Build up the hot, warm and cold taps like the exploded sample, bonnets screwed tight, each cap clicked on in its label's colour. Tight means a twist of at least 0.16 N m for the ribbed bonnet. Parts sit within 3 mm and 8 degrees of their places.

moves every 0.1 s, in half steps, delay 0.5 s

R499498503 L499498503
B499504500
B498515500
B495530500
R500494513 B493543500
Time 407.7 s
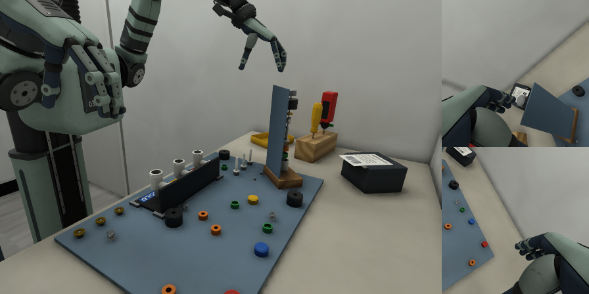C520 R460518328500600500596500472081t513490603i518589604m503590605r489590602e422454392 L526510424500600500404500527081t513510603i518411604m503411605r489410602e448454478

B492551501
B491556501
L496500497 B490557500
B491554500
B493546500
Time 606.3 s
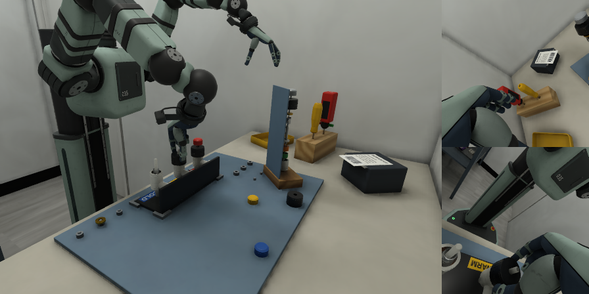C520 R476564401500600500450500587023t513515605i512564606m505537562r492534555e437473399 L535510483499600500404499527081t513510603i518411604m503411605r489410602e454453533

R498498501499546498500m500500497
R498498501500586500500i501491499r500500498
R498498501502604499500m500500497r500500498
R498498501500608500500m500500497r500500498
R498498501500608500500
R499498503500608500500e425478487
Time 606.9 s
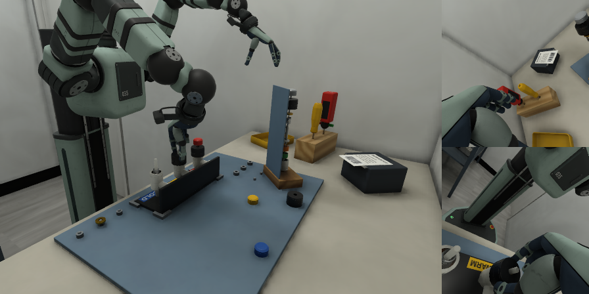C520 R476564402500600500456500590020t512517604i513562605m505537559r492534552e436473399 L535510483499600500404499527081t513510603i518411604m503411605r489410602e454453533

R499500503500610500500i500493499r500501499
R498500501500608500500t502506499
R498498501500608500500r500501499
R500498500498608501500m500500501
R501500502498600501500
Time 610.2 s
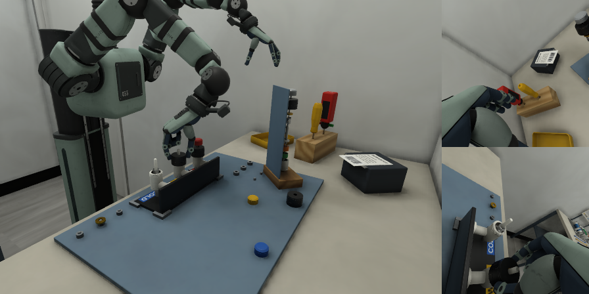C520 R476564401500600500404500471020t513516604i513562606m506537555r492535549e449473427 L535510483499600500404499527081t513510603i518411604m503411605r489410602e453453533

R498498501500406500500t500498500i500503500m500500502r500500502e475466560
R496496502499394498500m500500505r500499504
R496496502499392498500m500500505r500499504
R498498501500392500500m500500505r500499504
R499500498500392500500e458466491
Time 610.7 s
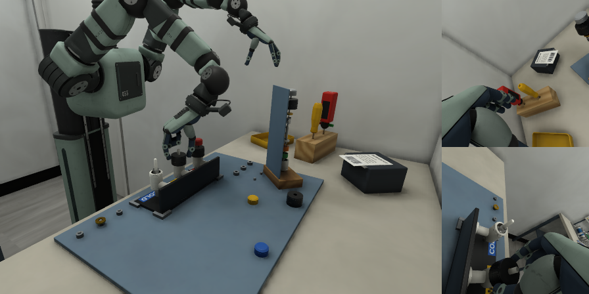C520 R476564401500600500412500453026t513513604i513566606m506537555r492535549e448470431 L535510483499600500404499527081t513510603i518411604m503411605r489410602e454453533

R500500500499392498500
R500500500499392498500
R498498501500394500500e449474429
R498498501502398499500
R499498498501404497500
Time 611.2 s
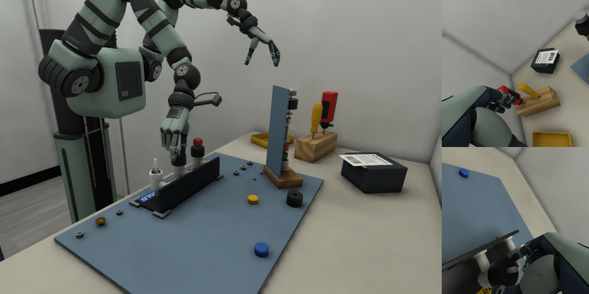C520 R476563401499600500484500401027t513512604i513567606m506537561r492534554e439461441 L535510484499600500404499527081t513510603i518411604m503411605r489410602e454453533

R499500498499410498500e432508384
R498500501499412498500e431520391
R498498501500410500500e445522417
R498498501500408500500e465524439
R499498503499400498500
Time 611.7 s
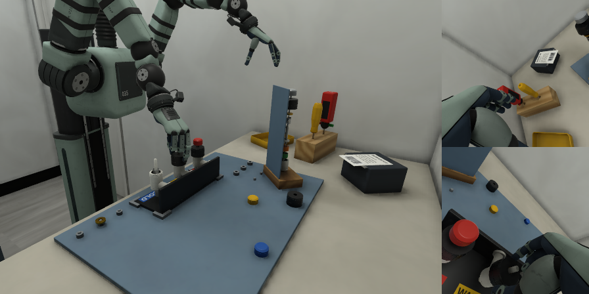C520 R476563402499600501574501433027t513512604i513567606m506537562r492534555e425454424 L535510484499600500404499527081t513510603i518411604m503411605r489410602e454453533

R499498503499394498500
R498498501499390498500
R498498501499390498500
R498498501500390500500
R497498504498390501500
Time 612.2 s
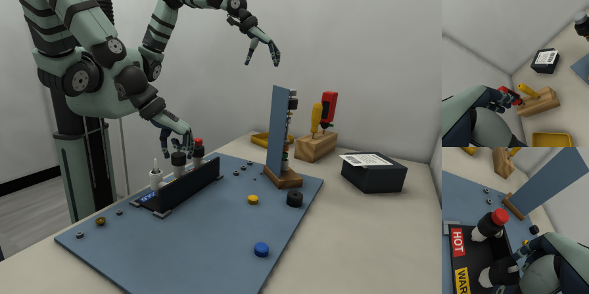C520 R476564401499600500599501510027t513512604i513567606m506537562r492534555e409458399 L535510483500600500404500527081t513510603i518411604m503411605r489410602e454453533

R497500504498392501500
R497500504500392500500
R496498502500392500500
R496498502500406500500
R497498504499448503500
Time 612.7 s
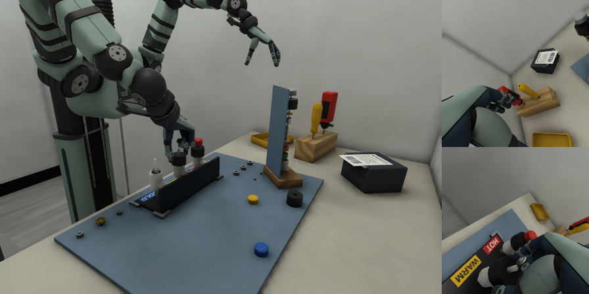C520 R476564401500600500542500591027t513512604i513567606m506537562r492534555e415467390 L535510483500600500404500527081t513510603i518411604m503411605r489410602e454453533

R497498504499486503500
R496498502500498500500
hold
hold
hold
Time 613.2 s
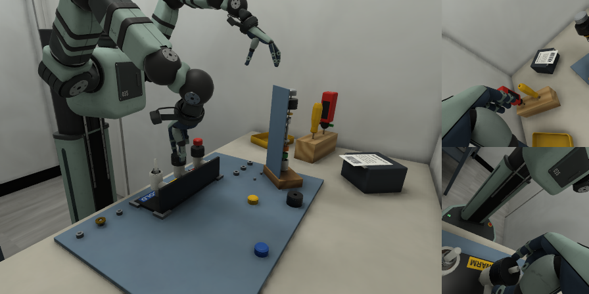C520 R476564401500600500451500587027t513512604i513567606m506537562r492534555e437473400 L535510483499600500404499527081t513510603i518411604m503411605r489410602e453453533

R499500503
R500500504
hold
hold
Rt500501500i500499499
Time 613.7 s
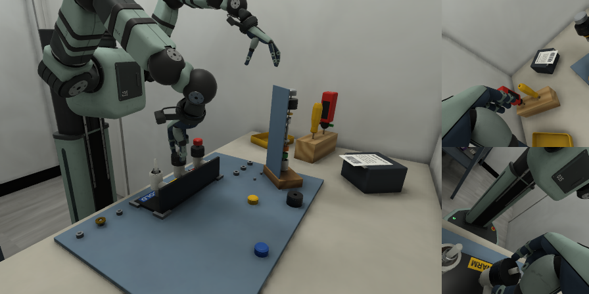C520 R476564401500600500450500586027t513512604i513567606m506537562r492534555e437473400 L535510483500600500404499527081t513510603i518411604m503411605r489410602e453453533

R499500503t500504500i500495499
Rt500505500i500495500
Rt500505500i500495500
Rt500502500i500499500
Rt501505499i501495499m500500498r500501499
Rt501506499i501494499m500500497r500500497
R496500502500508500500t501507499i501493499
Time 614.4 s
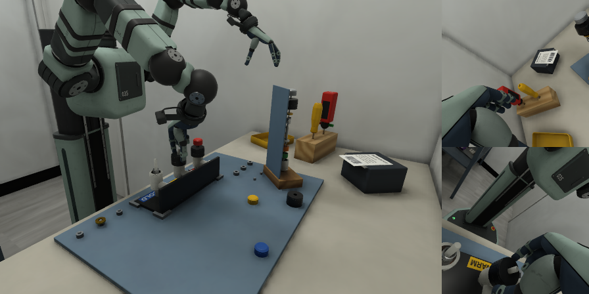C520 R476564402500600500450500587025t513513604i513565605m505537562r492534555e437474400 L535510483500600500404499527081t513510603i518411604m503411605r489410602e453453533

R496498502500546500500t500506499m500500497r500500498
R496498502500588500500r500500498
R496498502499606498500i500495499m500500497r500500498
R496498502500608500500t502505500
R499498503502608499500t503506499r500501498
R499500503500608500500i500494499m500500499
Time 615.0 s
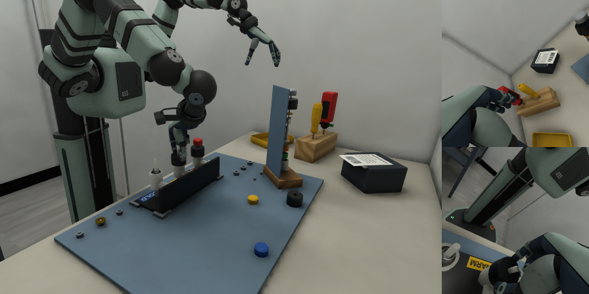C520 R476564402500600500456500590020t512517604i513562605m506537559r492534552e437474400 L535510483499600500404499527081t513510603i518411604m503411605r489410602e453453533

R499500503500608500500t503507499i500493499e438476500
R499498503500608500500m500501499r500501499
R497498504500608500500
R500498504498608501500t502508499m500500499
R500498504498600501500
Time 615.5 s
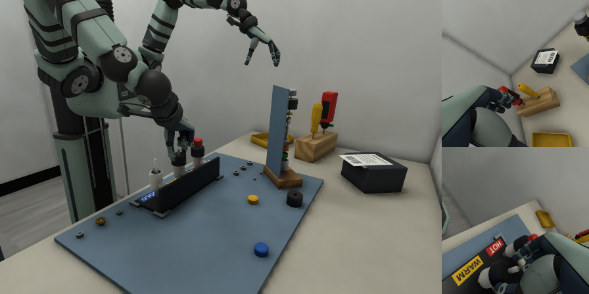C520 R476564401500600500551500586020t512516604i513562605m506537556r492534550e417468390 L535510483499600500404499527081t513510603i518411604m503411605r489410602e453453533

R499498503500592500500
R499500503500588500500
R500500504498586501500
R500498504498584501500
R500500504498592501500
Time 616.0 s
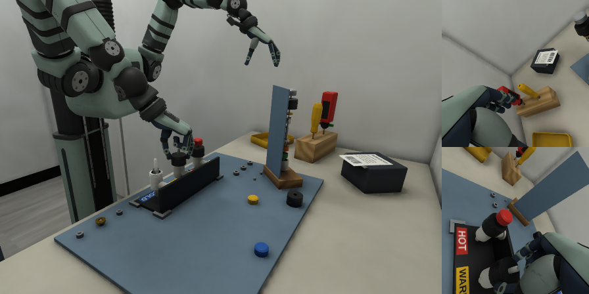C520 R476564401500600500600500493020t512517604i512562605m506537554r492536548e410457402 L535510483499600500404499527081t513510603i518411604m503411605r489410602e454453533

R501500502498600501500e560524600
R501500502498606501500e552528549
R501500502500608500500
R501500502501610502500
R499500503501610502500
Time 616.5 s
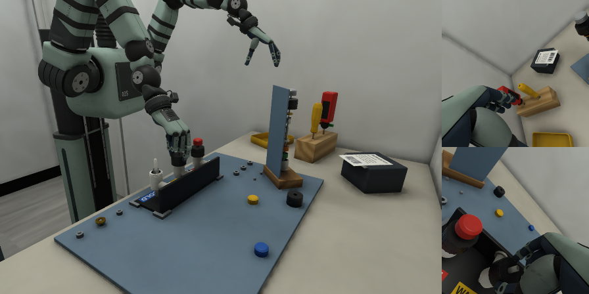C520 R476564401500600500570500428020t512517604i512562605m506537554r492536548e424453427 L535510483499600500404499527081t513510603i518411604m503411605r489410602e454453533

R499500503501610502500
R499500503501612502500
R499500503501610502500
R499500503503606501500
R499500503503572501500
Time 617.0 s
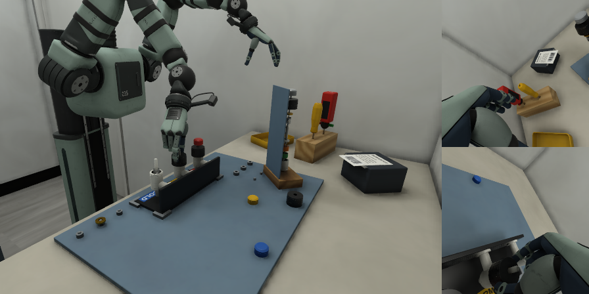C520 R476564401500600500478500403020t512517604i512562605m506537554r492536548e438460441 L535510483500600500404500527081t513510603i518411604m503411605r489410602e454453533

R498500501501530502500
hold
Rt503506499i501495499
Rt502504500i501496500
R499498503t500502500i500498500
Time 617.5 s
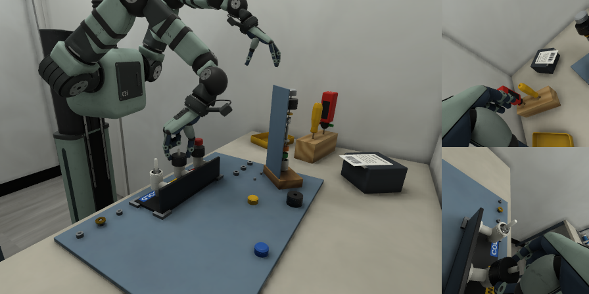C520 R476564401500600500406500465020t512517604i512562605m506537554r492536548e448471430 L535510483500600500404499527081t513510603i518411604m503411605r489410602e454453533

Rt499500500i499500500
Rt499499500
Ri500501500
Rt500499500
R498498501502496499500t500497500i500502500
R498498501501464497500i500503500
R497498499499422498500i500502500
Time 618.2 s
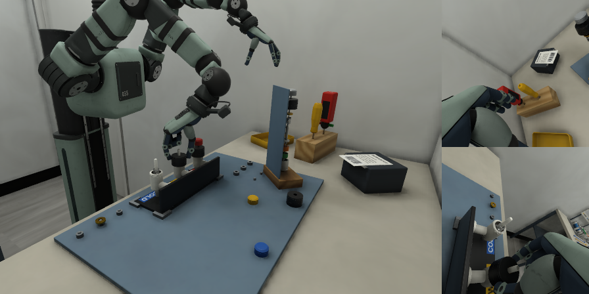C520 R476564401499600500404499471022t512516605i512564605m506537554r492536548e450473428 L535510483499600500404499527081t513510603i518411604m503411605r489410602e453453533

R496498502498400501500t500498500m500500501r500500501e474466563
R497498504498394501500m500499504r500499504
R498498501499396498500t501499500i501500500m500499506r500498505e461464525
R497498499499396498500m500500505r500499504e458464500
R499498498500394500500m500500504r500499503
R500500500500394500500r500500502
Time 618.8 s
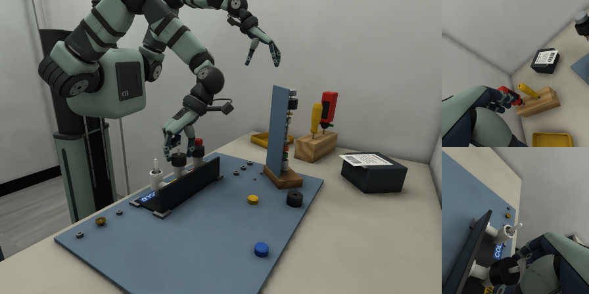C520 R476564401500600500422500437026t512513605i512566605m506537554r492536548e447469433 L535510483499600500404499527081t513510603i518411604m503411605r489410602e453453533

R498500501502394499500
R498498501502394499500
R499498498499402498500
R499498498499408498500
R498498501501412497500e433508381
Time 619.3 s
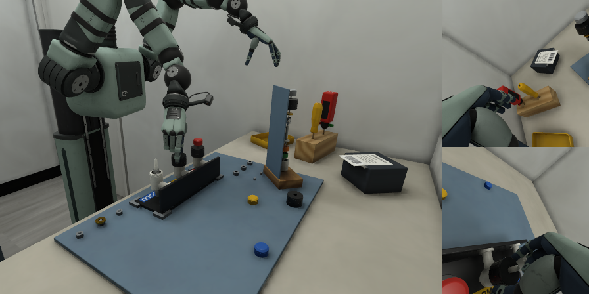C520 R476564401499600500511500401027t513512605i513566605m506536561r492534554e436459439 L535510483499600500404499527081t513510603i518411604m503411605r489410602e454453533

R498498501501414497500
R498500501500414500500e452522423
R498500501498406501500e470526441
R499496503499398498500
R498498501499394498500
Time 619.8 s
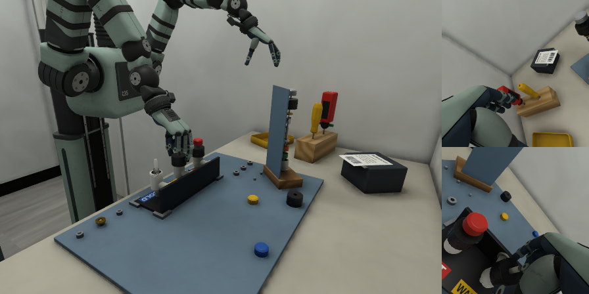C520 R476564402500600500586500449027t513512605i513566605m506536562r492534555e421454418 L535510483499600500404499527081t513510603i518411604m503411605r489410602e454453533

R497500499499392498500
R498498501499392498500
R499498503500394500500
R497498504498394501500
R497498504498394501500
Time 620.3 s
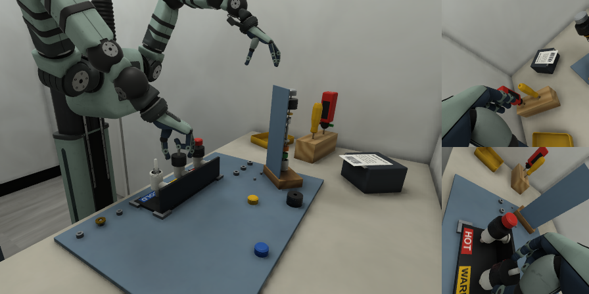C520 R476564401500600500594500533027t513512605i513566605m506536562r492534555e409460396 L535510483500600500404500527081t513510603i518411604m503411605r489410602e454453533

R497498504500396500500
R497500504500398500500
R497500504500430500500
R497498504501474502500
hold
